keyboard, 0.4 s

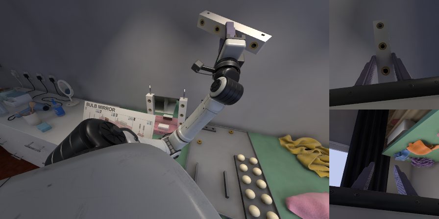R 545 333 -177, 87 50 -1, 2 0 100, 56. L 221 -5 492, 24 -49 84, -7 -87 -49, 44. Base. Head 65 33. Camera 567, 0 55 84, 100 0 0

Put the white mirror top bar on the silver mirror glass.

L> a59 f61 w55 k10 q10 l1 x10
